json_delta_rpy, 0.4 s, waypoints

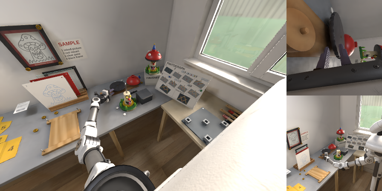R 1016 -161 804, 61 -75 -25, 15 -20 97, 25. Base. Head -31 43. Camera 241 -43 1416, 63 -38 -68, -52 -85 0

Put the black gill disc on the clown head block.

{"arm": {"position": {"x": 16.2, "y": -20.4, "z": -2.9}, "rotation": {"roll": 0.2, "pitch": -0.1, "yaw": 0.2}}, "base": {"forward": 0.5, "left": 0.2, "turn_left": 0.0}, "head": {"pan": 0.1, "tilt": 0.0}}
